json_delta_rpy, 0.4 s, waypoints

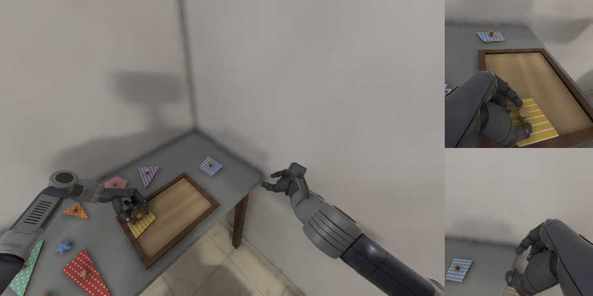R 458 -141 932, 54 56 -63, 71 -70 -1, 17, tips 15 24 124, 15 69 125, 6 43 74, -10 40 66, -22 39 60. L 424 277 788, -47 -51 -72, -73 69 -1, 17, tips 15 -25 124, 15 -69 125, 6 -44 74, -10 -40 66, -22 -39 59. Base. Head 0 41. Camera 117 1 1360, 75 0 -66, 0 -100 0

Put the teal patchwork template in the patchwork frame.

{"right": {"position": {"x": 0.0, "y": -0.1, "z": 0.0}, "grip": 0.17, "thumb": {"thumb_x": -0.1, "thumb_y": 0.1, "thumb_z": 0.0}, "index": {"index_x": 0.2, "index_y": -1.0, "index_z": -0.4}, "middle": {"middle_x": -0.1, "middle_y": 0.3, "middle_z": -0.5}, "ring": {"ring_x": -0.1, "ring_y": -0.3, "ring_z": -0.2}, "little": {"little_x": 0.2, "little_y": 0.0, "little_z": 0.1}}, "left": {"position": {"x": 7.1, "y": -21.7, "z": 91.0}, "rotation": {"roll": -1.3, "pitch": 1.5, "yaw": 1.5}, "thumb": {"thumb_x": 0.1, "thumb_y": 0.3, "thumb_z": 0.0}, "index": {"index_x": -0.1, "index_y": -0.2, "index_z": 0.0}, "middle": {"middle_x": -0.1, "middle_y": 0.0, "middle_z": -0.2}, "ring": {"ring_x": 0.0, "ring_y": -0.1, "ring_z": 0.4}, "little": {"little_x": 0.2, "little_y": 0.0, "little_z": 0.1}}, "base": {"forward": 0.1, "left": 0.0, "turn_left": 0.0}, "head": {"pan": -0.1, "tilt": -0.1}}
